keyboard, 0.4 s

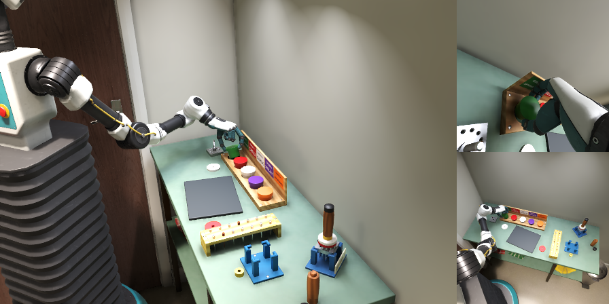R -30 810 1624, 20 95 -23, 96 -23 -12, 48, tips 15 14 124, 24 77 125, 6 76 125, -10 42 57, -22 41 51. Base. Camera 873, -3 46 89, 100 6 0

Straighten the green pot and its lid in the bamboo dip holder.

> d3 r2 s5 i10 e13 j4 x15
